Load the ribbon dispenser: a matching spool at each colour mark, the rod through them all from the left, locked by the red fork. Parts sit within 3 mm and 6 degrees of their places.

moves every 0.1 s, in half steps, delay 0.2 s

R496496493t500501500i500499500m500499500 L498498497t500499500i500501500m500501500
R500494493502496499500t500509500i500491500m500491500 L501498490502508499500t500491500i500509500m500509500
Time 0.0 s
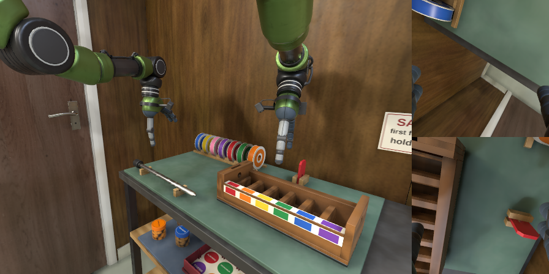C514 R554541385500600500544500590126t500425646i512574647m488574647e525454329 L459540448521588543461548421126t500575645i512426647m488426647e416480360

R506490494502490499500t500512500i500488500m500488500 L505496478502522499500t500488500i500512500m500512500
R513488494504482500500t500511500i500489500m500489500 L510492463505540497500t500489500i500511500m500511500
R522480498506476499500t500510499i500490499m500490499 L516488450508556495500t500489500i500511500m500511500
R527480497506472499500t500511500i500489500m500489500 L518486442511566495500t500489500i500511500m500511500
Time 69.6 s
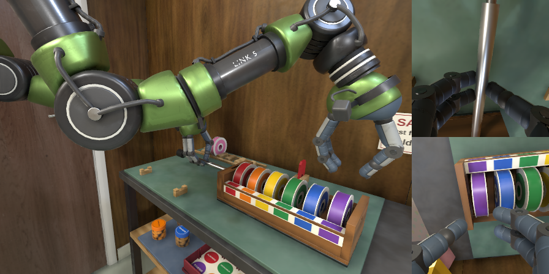C514 R563531334511599513430498571029t500477645i512523647m488523647e465506324 L500554401525597499571482568007t500513644i512489646m488489646e388494377

L549496446
L543496452
L532496461
L517496475
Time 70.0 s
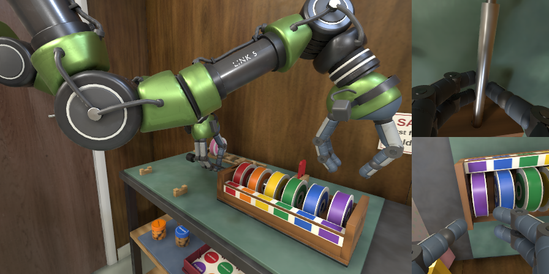C514 R563531334511599513430498571029t500477645i512523647m488523647e465506324 L509554391525597499571482568007t500513644i512489646m488489646e398485373

Lt500479490i500520490
hold
hold
hold
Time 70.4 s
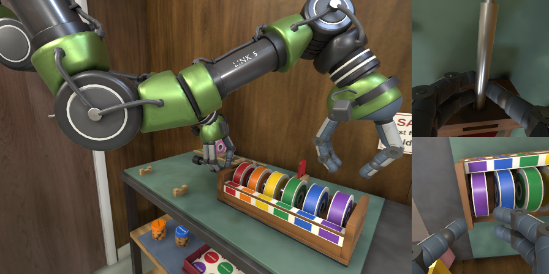C514 R563531334511599513430498571029t500477645i512523647m488523647e465506324 L514554386525597499571482568007t500513644i512489646m488489646e404478371

hold
hold
hold
hold
Lt500489496i500510496m500510496
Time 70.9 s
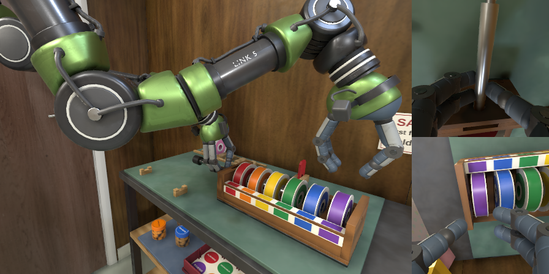C514 R563531334511599513430498571029t500477645i512523647m488523647e465506324 L514554386525597499571482568007t500513644i512489646m488489646e404478371

Lt500501500i500501500m500501500
Lt500501500i500499500m500499500
Lt500502500i500497500m500497500
Lt500503500i500496500m500496500
Lt500508500i500490500m500489500
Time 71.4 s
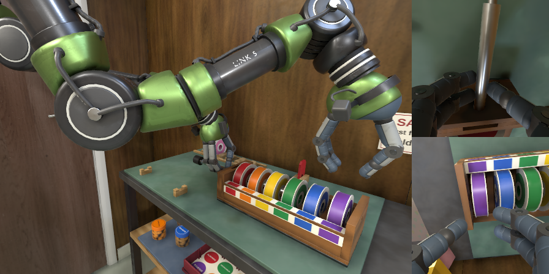C514 R563531334511599513430498571029t500477645i512523647m488523647e465506324 L514554386525597499571482568011t500516645i512488647m488488647e404478371

Lt500513501i500487500m500487500
Lt500509501
hold
hold
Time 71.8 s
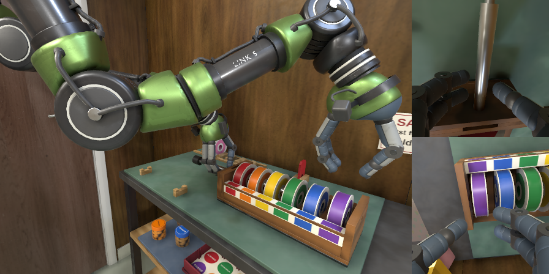C514 R563531334511599513430498571029t500477645i512523647m488523647e465506324 L514554386525597499571482568031t500525645i512477647m488477647e404478371

L487498510493500497500
L474500526483500492500
L455500542472502485500t500501500
L446500553465504482500
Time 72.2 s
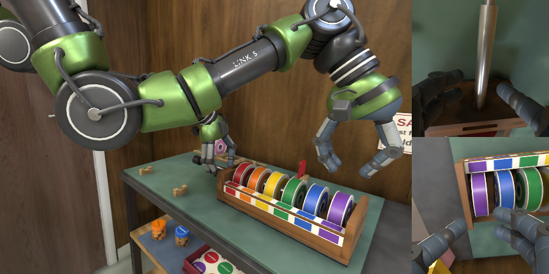C514 R563531334511599513430498571029t500477645i512523647m488523647e465506324 L513554387526596497571483568037t500527646i512473647m488473647e403479371

L442500558463504478500
L442500558460504478500
L442502558460502478500
L443502559460502478500
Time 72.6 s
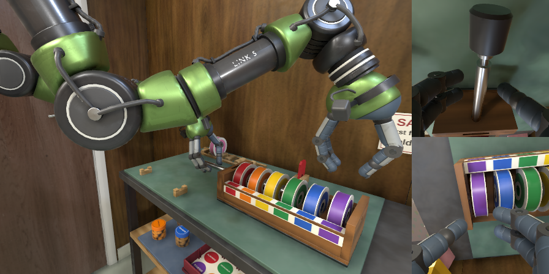C514 R563531334511599513430498571029t500477645i512523647m488523647e465506324 L505554396536590477571490570038t500528646i512473647m488473647e389492379

L447504554463502478500
L453502549467502481500
L463500535475502487500
L478498518486502492500
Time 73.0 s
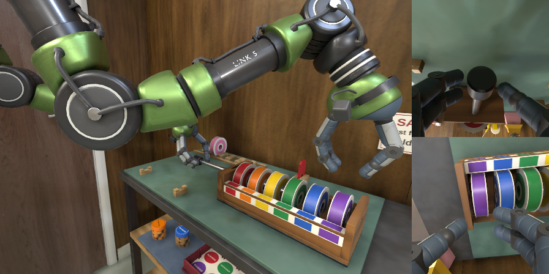C514 R563531334511599513430498571029t500477645i512523647m488523647e465506324 L495555406547577456571497571038t500528646i512473647m488473647e378499386

hold
hold
hold
hold
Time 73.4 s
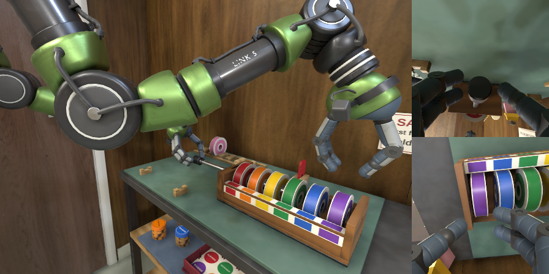C514 R563531334511599513430498571029t500477645i512523647m488523647e465506324 L492555409550570449571500570038t500528646i512473647m488473647e374500389

hold
Lt500496500i500504500m500504500
Lt500495500i500505500m500505500
Lt500495500i500505500
Lt500495500i500505500m500505500
Lt500495500i500505500m500505500
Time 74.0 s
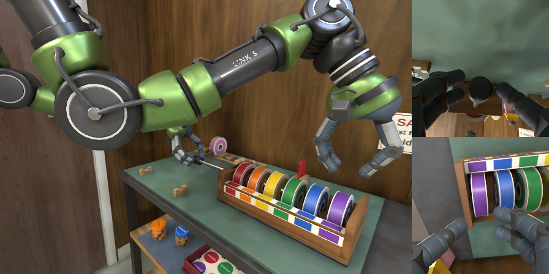C514 R563531334511599513430498571029t500477645i512523647m488523647e465506324 L492555409550571449571500570035t500527646i512474647m488475647e374500389

Lt500495500i500505500m500505500
Lt500499500i500505500m500501500
Li500505500
Li500505500
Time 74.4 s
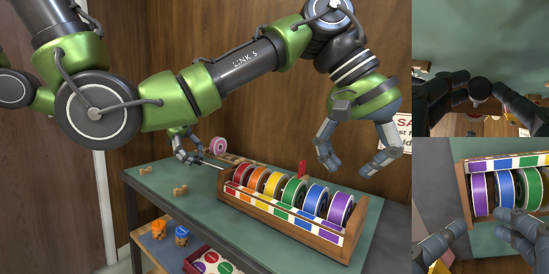C514 R563531334511599513430498571029t500477645i512523647m488523647e465506324 L492555409550571449571500570023t500521646i512481647m488480647e374500389

Li500506500
Lt500494498i500503499m500504499
Lt500489496i500505497m500508497
L501498497t500491497i500503498m500506498
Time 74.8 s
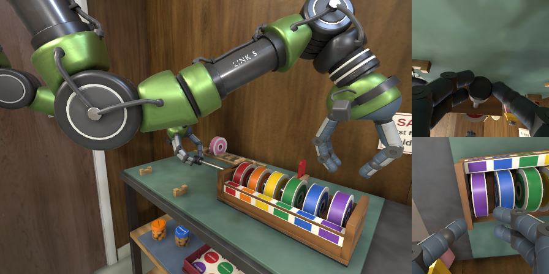C514 R563531334511599513430498571029t500477645i512523647m488523647e465506324 L492555409549571449571500570022t500522646i512486647m488480647e374500389

L513498483t500491497i500505498m500507498
L529498468t500491497i500506498m500508498
L541498453
L548498449t500491497
L549500446
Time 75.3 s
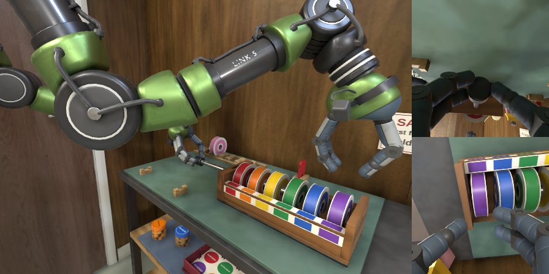C514 R563531334511599513430498571029t500477645i512523647m488523647e465506324 L494555407549571449572500570019t500519645i512485646m488480646e376499388

L549500446t500490497m500509497
L546500450i500507497
L543500452t500489496i500508497m500510497
L537500458t500488496m500511497
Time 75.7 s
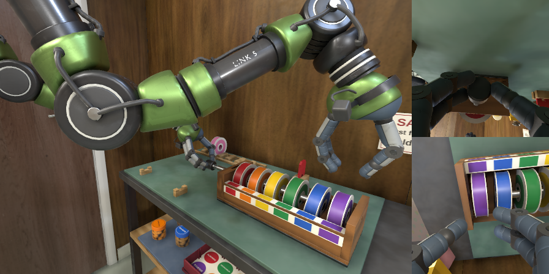C514 R563531334511599513430498571029t500477645i512523647m488523647e465506324 L503555398549570449572500570019t500519645i512486646m488480646e383495386

L528500466
L521500473
L515500479
L509502485
